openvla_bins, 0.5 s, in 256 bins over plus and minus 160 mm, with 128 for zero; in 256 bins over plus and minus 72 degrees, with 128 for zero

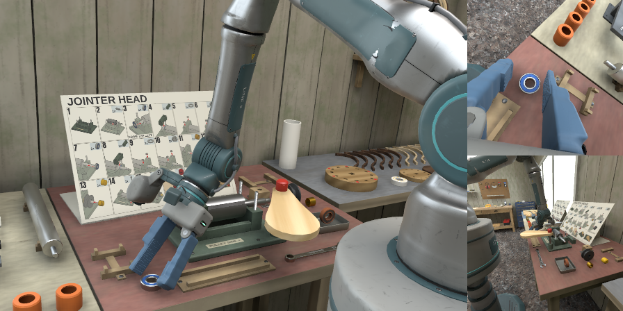R -167 202 834, -55 79 -27, -75 -32 58, 55. Base. Camera 1283, 8 -95 -30

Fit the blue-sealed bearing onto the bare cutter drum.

129 135 129 128 128 128 159 128 128 128
